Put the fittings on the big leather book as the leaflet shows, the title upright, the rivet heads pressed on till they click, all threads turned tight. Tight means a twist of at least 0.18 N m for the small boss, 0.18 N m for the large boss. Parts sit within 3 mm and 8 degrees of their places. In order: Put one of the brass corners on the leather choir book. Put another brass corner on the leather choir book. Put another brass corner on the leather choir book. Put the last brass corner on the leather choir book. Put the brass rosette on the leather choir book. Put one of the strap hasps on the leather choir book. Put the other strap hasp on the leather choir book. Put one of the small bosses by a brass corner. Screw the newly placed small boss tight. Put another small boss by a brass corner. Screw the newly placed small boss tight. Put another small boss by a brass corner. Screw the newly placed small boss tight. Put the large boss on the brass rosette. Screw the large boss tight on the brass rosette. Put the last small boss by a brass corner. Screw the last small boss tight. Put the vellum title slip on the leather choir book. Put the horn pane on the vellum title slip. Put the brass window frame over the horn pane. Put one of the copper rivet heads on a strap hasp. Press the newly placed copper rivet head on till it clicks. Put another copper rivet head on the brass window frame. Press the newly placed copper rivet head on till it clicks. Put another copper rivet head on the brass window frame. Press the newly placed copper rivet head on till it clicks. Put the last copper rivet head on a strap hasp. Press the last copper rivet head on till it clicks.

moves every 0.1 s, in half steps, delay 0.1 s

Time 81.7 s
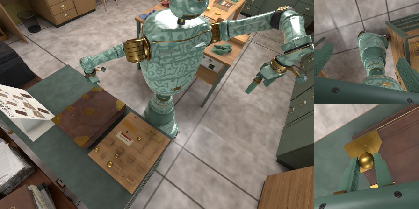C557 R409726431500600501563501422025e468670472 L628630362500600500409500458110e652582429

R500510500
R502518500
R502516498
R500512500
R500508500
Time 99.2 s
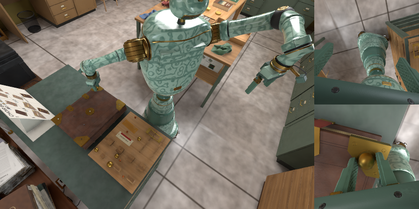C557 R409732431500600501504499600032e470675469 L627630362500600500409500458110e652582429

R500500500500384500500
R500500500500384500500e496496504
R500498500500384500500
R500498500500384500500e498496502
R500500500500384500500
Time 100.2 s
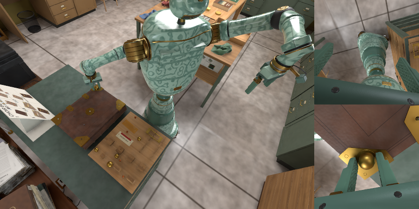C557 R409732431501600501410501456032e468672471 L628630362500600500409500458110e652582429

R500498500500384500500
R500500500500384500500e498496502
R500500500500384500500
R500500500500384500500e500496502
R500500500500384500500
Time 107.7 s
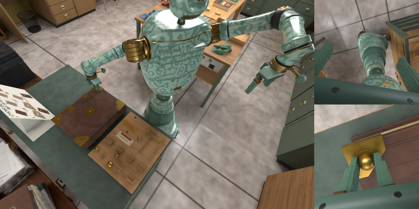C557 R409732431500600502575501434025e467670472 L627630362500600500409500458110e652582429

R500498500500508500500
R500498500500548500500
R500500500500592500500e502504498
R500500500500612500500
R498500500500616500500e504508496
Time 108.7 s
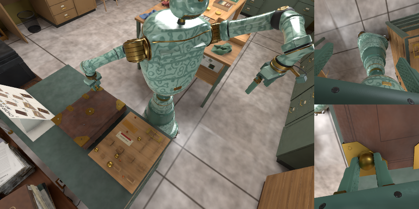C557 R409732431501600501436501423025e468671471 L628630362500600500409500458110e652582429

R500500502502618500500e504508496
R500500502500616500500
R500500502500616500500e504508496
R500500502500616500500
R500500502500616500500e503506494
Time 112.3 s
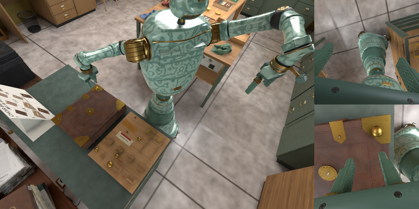C557 R410708418499600501543499590042e460669470 L628630362500600500409500458110e652582429

R511502407500416498500e441520451
R511510407498416500500e446520445
R513516407498418500500e453524440
R513518409500420500500e458532431
R513518409500418500500e464534425
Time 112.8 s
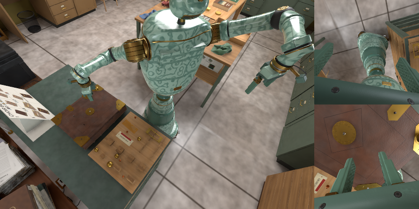C557 R414711393500600501467499594042e445673457 L627630362500600500409500458110e652582429

R511518409498418500500e462522429
R511518409498418500500e459510433
R512520411500418500500e464510427
R513520409500418500500e468508426
R513520409498418500500
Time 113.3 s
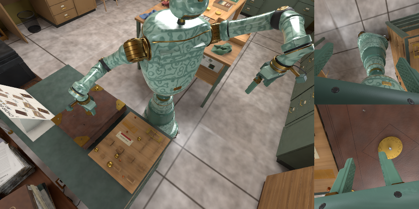C557 R417716369500600502410499544042e434679437 L627630362500600500409500458110e652582429

R513518409498418500500
R512520411498420500500e506528412
R510522411498420500500e518530412
R510528411498418500500e524528412
R512534413498418502500e528522417
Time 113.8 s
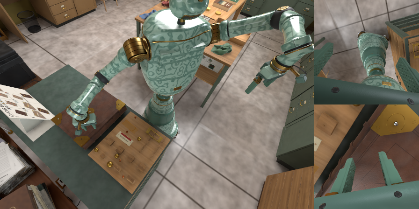C557 R420723344500600502405501469042e432684414 L627630362500600500409500458110e652582429

R511542419498418500500e529518425
R511550425498418500500
R509558441498424500500
R506560464496434502500
R504546484496454502500
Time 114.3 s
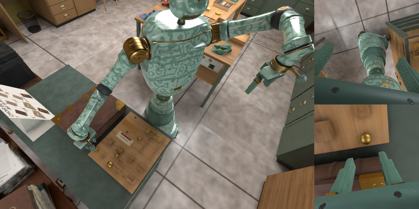C557 R422736325500600503451503413042e438687394 L628630362500600500409500458110e652582429

R502522496
R500506500498496500500
hold
hold
R512518499500502500500
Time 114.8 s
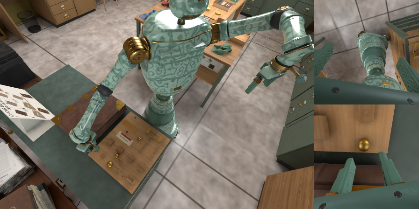C557 R423740324500600501465501406042e439687393 L628630362500600500409500458110e652582429

R521534496
R517538496
R510534497
R504532500
R500526502500500500460
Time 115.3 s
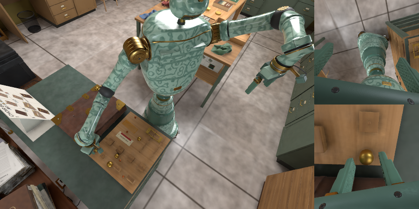C557 R426749323500600502464502407042e441689392 L628630362500600500409500458110e652582429

R500514502500500500460
R500504500498500500475
hold
R500504502500500500500
hold
hold
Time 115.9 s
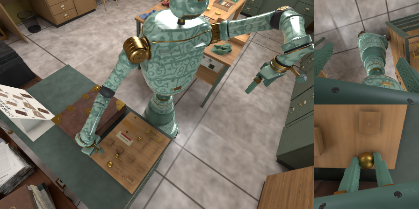C557 R426751323500600501464501407025e442689392 L628630362500600500409500458110e652582429

R502482500500480500500
R502458500500460500500e487492507
R500440500500442500500e477484505
R498434502500432500500e469478504
R496432504502426500500e465474504
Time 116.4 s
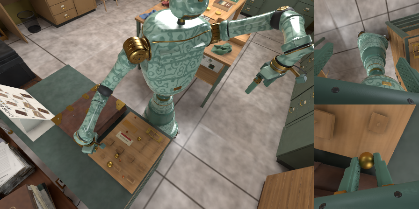C557 R426742323499600501497501400025e439687393 L628630362500600500409500458110e652582429

R491434505502426498500e466472502
R485438508500426498500e467470504
R477442511500426500500e469470508
R466456518500426500500e474476513
R455476525502426500500e482486518
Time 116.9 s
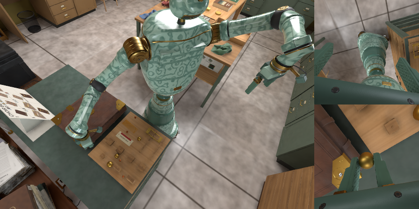C557 R422726325499600501561501421025e430680395 L627630362500600500409500458110e652582429

R446496530500426500500e492498519
R444510530500428500500e500504520
R450516528500432500500
R457514523500442502500
R474508515500466502500
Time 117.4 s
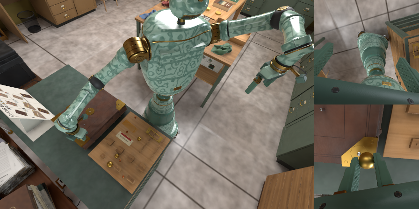C557 R408727332500600501597500475025e428679400 L627630362500600500409500458110e652582429

hold
hold
R500500500500500500500
R500500500
hold
hold
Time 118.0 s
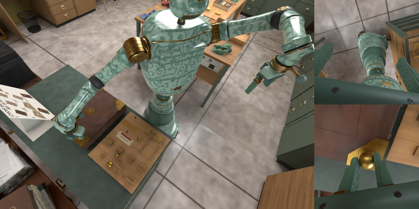C557 R406727334500600501599500485025e428679401 L628630362500600500409500458110e652582429

Re485484506
Re469466510
R500498500e462456512
Re465454508
hold
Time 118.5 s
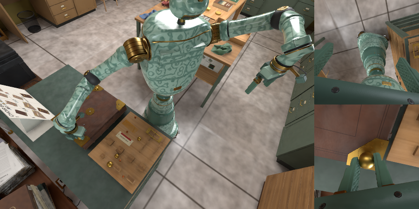C557 R406727334499600502599501484025e423673403 L627630362500600500409500458110e652582429

Re492488501
hold
hold
R500508500
R500516500
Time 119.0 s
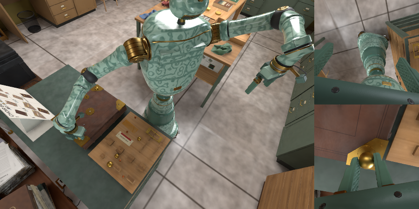C557 R406728333500600501599500484025e420669403 L627630362500600500409500458110e652582429

R500514500
R500510500
R500508502
R500508502
hold
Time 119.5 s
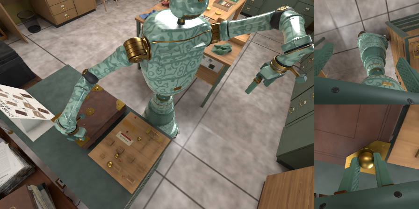C557 R406731334500600501599500485025e421670403 L627630362500600500409500458110e652582429

hold
R500500500500548500500
R500500502500596500500
R500500502500614500500
R500500502500616500500e502504498
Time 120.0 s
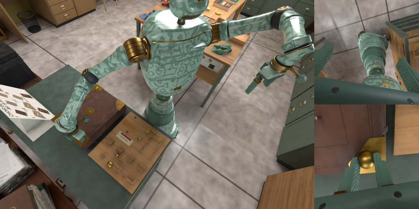C557 R406732334500600501582501443025e421670403 L627630362500600500409500458110e652582429

R500500502500616500500
R500500502500616500500
R500500502500616500500e502502498
R500500502500616500500
R500500502500616500500
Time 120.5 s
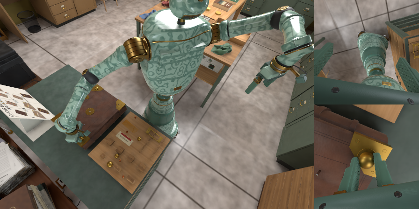C557 R406732334500600501498501400025e421671403 L628630362500600500409500458110e652582429

R500500502500616500500
R500500502500616500500e502506500
R500500502500616500500
R502500502500616500500
R502500502500616500500
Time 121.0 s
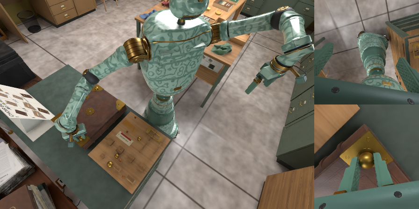C557 R406732334500600501411500455025e421671403 L628630362500600500409500458110e652583429

R502500502500616500500e504506500
R502500502500618500500
R502500500500616500500
R500500500500616500500
R500500502498616500500e506506501
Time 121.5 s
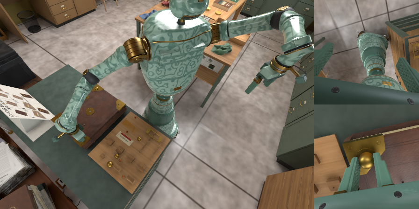C557 R406732334500600501425499567025e421671403 L627630362500600500409500458110e652583429

R500500502498616500500
R500500500500616500500
R502500500500616498500
R500500500498612500500e504508500
R500500500500602500500
